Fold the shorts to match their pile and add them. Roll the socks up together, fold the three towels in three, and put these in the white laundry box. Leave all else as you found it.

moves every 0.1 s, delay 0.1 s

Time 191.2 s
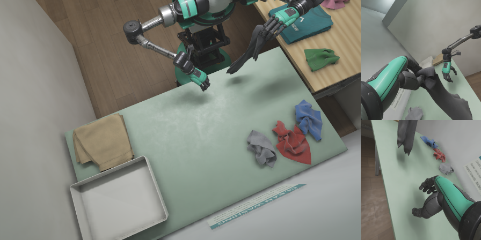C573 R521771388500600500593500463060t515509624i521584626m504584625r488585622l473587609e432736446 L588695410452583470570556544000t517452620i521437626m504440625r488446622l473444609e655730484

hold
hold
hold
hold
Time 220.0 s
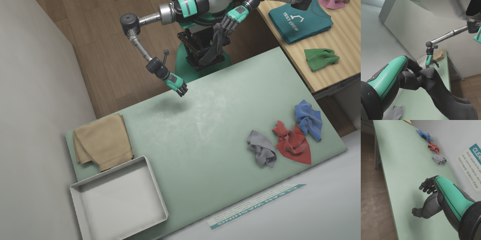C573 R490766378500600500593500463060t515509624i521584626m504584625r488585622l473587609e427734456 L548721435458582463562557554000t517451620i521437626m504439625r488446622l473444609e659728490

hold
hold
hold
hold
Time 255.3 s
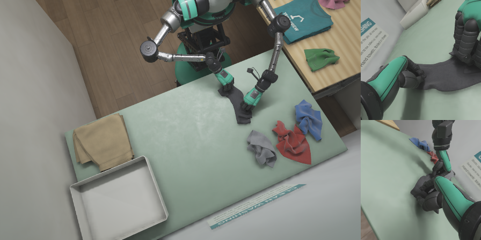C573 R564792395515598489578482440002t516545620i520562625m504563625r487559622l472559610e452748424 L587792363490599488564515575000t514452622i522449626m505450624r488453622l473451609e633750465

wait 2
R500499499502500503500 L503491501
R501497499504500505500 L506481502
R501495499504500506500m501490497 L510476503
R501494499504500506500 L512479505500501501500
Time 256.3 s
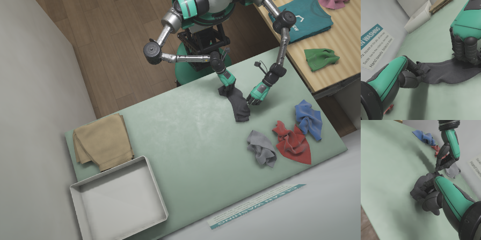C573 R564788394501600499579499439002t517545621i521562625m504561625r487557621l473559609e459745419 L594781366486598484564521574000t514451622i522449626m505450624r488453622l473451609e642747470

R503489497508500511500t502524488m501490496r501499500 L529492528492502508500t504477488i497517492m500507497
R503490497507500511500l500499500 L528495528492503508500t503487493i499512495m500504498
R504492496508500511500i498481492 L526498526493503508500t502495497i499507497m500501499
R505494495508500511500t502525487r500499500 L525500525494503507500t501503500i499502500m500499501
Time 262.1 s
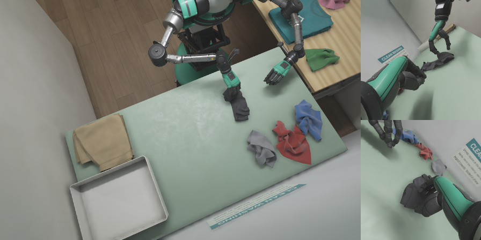C573 R570783386507599491563489423038t515520624i521573625m504573625r488574622l472576610e465745416 L619777394459582461560557557000t513457623i522451625m503449625r488450622l473447609e663762507

R496504504497500497500t500505500i500498500m500499500
R494508507493500495500t500501500i500499500
R494510508491500493500t500505500i500498500
R495510507492500493500t500500501m500499500r500499500l500499500
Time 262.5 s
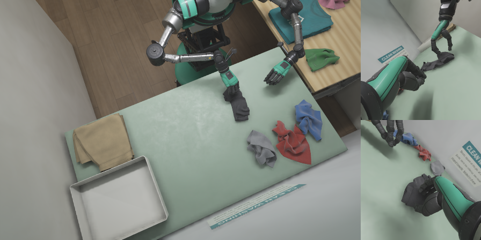C573 R568785387512598485563481424035t515522624i521572625m504572625r488573622l472575610e462746418 L619777394459582461560557557000t513458622i522451625m503449625r488450622l473447609e663762507

R497510504495500495500t500503500i500498500
R499510502t499498500i500500501
R500511500500500500500 Lt500499499i501498501
R501510499t499500500i500499500m500498500r500498500l500498500
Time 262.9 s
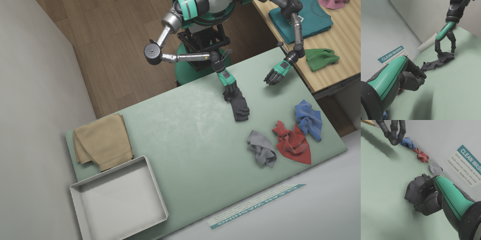C573 R568789388517596479561473426033t515523624i521571626m504572625r488572622l472575610e457749421 L619777394459582461560557557000t513458622i522451625m503449625r488450622l473447609e663762507

R501506499500500500500t500504499i500497499m500499500r500494500l500494500
R501502499499500499500t500501500m500499500r500498500l500499500 Lt500499500
R501501499498500498500t501504499i500497499r500496500l501495500e499498501
R501501499498500498500t502516496i500491498m500497499r500497500 Li499500500
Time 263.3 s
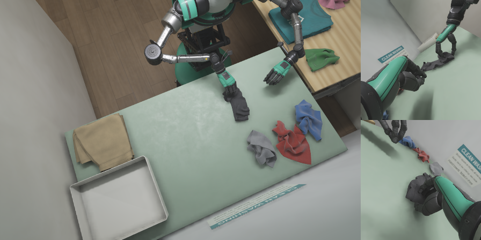C573 R568791388518596478561472426030t515525624i521569625m504570625r488569622l472571610e458750421 L619777394459582461560557557000t513457622i523449626m503449625r488450622l473447609e663762507

R501500499499500500500t503528491i500485496m500493498
R502500498501500501500t503528489i500484495m500492498r500497500l500498500
R502499498503500502500t502520492i499487496m500492499r500496500l500497500 Lt499499500i500501500
R502499498504500503500i499486496m500493499r500496500l500496500
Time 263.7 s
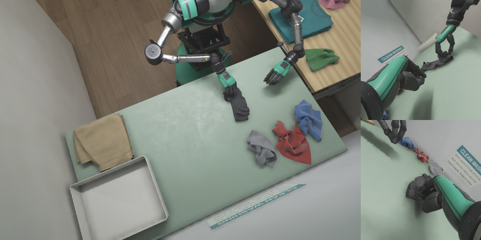C573 R569791387518596478561471426005t517543619i521562623m504565623r488565622l473567610e458749421 L619777394459582461560557557000t513457622i523449626m503449625r488450622l473447609e662762508

R502498497505500504500t502517492i499485495m500493498r500496500l500496500
R502499497505500504500t502519491i500483495m501492498r500495500l500496500 Lt500498500
R502499496506500505500l500497500
R502499497506500505500t502520490i499482494m501493498r500497500l500497500 Li499502500
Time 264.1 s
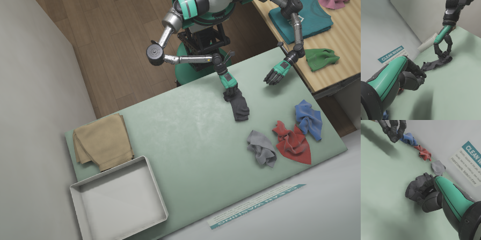C573 R569790386513598484562480425003t517543620i521561625m504561624r488560622l473562610e461748419 L619777394459582461560557557000t513456622i523449626m503449625r488450622l473447609e662762508

R501499498506500505500t502522489i498482493m500492497r500497500l500497500
R501499499505500504500i498481493r500497500
Rt502523489
Rm500492498r500498499l500499500
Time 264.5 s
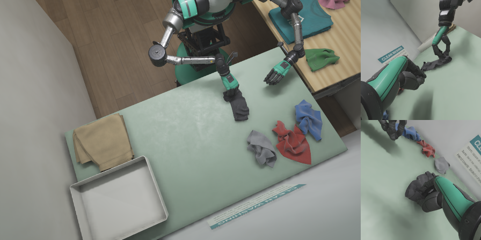C573 R570790386507599491564489424003t517542621i520560625m504560624r487558622l473559610e464747417 L619777394459582461560557557000t513456623i522450626m503449625r488450622l473447609e662762508

R500500499t502524488i500480492r500498499l500498500
Rm501492497r500497499
Rt502525488m501491497l500498500
R500499501i499479492r500498500
R498495504503500502500t502525487
R495491507506501505500t502526487m500491496r500498500l500499500
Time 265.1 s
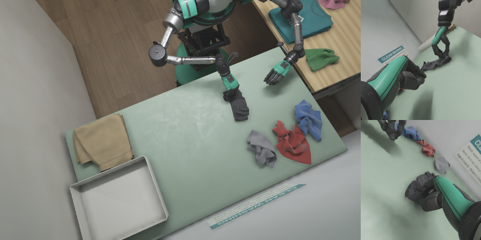C573 R570789386507599492564490423002t517542622i520560626m504559625r487555622l472556610e465747417 L619777394459582461560557557000t513456623i522450626m503449625r488450622l473447609e662762508

R495488508507502506500i502478491m500491496r500498500
R495489508507502506500l500499500 Lt499499500
R497489505507501506500t503527486m501491496r500498500 Lt499499499
R498490503508501506500l500499500
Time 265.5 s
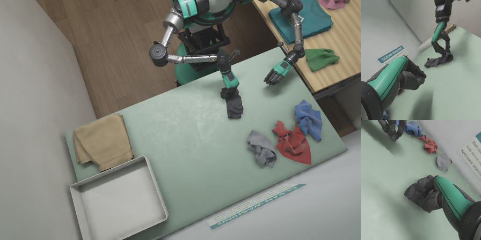C573 R568785389500600501562501422002t516542622i518560626m504558625r487553622l472555610e466744416 L619777394459582461560557557000t513457623i522450626m503449625r488450622l473447609e662762508

R500490500509503507500
R501491499509504507500i502477491
R503491498509504507500e518490493
R502492498510504507500
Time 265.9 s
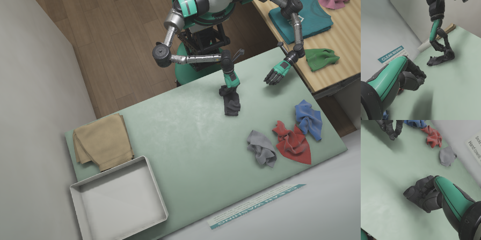C573 R567782390491599513559516421002t517542622i519560626m504558625r487552622l472554610e472742413 L619777394459582461560557557000t512457622i522450626m503449625r488450622l473447609e662762508

R502494497510504507500t502528485m500490496
R503496496509504507500l500499500
R505498492509505506500
R507500489510505506500t502529485
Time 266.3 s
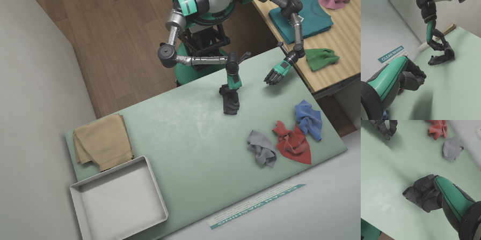C573 R568779389482595527552532421002t518541623i521559626m504557625r487552622l472554610e479739411 L619777394459582461560557557000t512457622i522450626m503449625r488450622l473447609e662762508

R509501485510506506500r500499500
R510502483509506506500i498478491
R509504484508505505500
R508506486506504503500m501490496
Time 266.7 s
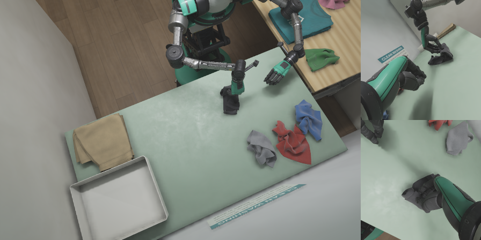C573 R571779385477588542542548423002t518541623i522559626m504557625r487552622l472553610e491738409 L619777394459582461560557557000t512457622i522450626m503449625r488450622l473447609e662762508

R507509487504503502500t502530484i498478490r501499499l500499500
R506510488504503502500
R503508493r500499500
R501503498
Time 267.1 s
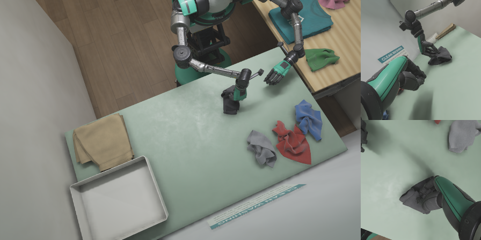C573 R574783379476583550536556425001t516541623i516558626m504556625r488551621l472552610e499739409 L619777394459582461560557557000t512457622i522450626m503449625r488450622l473447609e662762508

hold
Lt500498500
hold
hold
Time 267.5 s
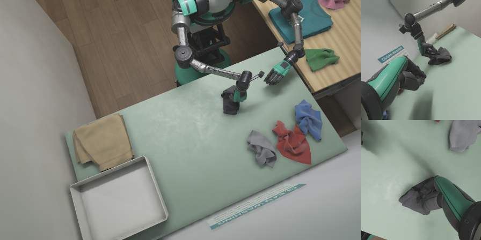C573 R574784379476583551536556426001t516541623i516558626m504556625r487550622l472552610e500739409 L619777394459582461560557557000t513457623i522450626m503449625r488450622l473447609e662762507

hold
R498501499497505499500
R496501499495509498500
R494502498494511498500
R495502499493510497500t503530485i504479492
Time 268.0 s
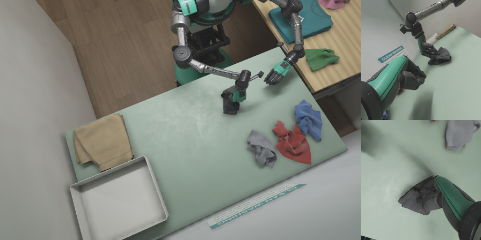C573 R574784378479584550533554423001t516541623i516558626m504556625r487550622l472552610e497740409 L619777394459582461560557557000t513457623i522450626m503449625r488450622l473447609e662762507

R497502499490506497500t502521490i504483493m500496497r500503500l500504500e482498501
R499501499488502496500t499502498i501497497m500503499r500510500l500507500
R500500499487500496500t495489501i497506499m500508500r500514500l500514500
R500502499486500496500t496487501i499507499m500508500l500511500
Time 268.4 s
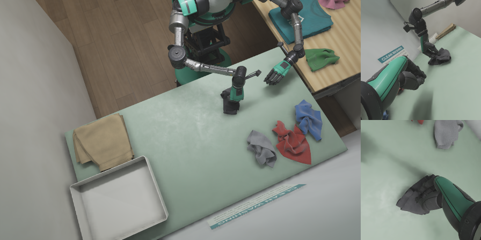C573 R573785377488591539526540412003t518541623i522559626m504558625r487554622l472555610e491739409 L619777394459582461560557557000t513457623i522450626m503449625r488450622l473447609e662762508

R499502498486500496500t497487501i499507500m500507500r500506500l500508499
R499502498486500496500t499495501i499502500m500501500r500501500l500502499
R500501499488500496500t500494500i500505500m500505500r500506500l500506500
R501501499490500497500t501493500i500508500m500507500r500509500l500509500
